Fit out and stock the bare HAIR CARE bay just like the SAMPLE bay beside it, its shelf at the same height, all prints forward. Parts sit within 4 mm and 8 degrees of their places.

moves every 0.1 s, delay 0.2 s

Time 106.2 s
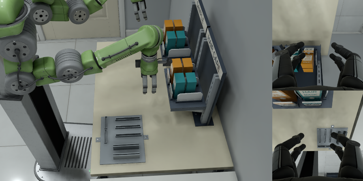C551 R509728446500600500507500400073t519456646i518544647m482545646r482455647e436683428 L503718555522598501497500600074t519545646i518455647m482455646r482545647e428694526

done
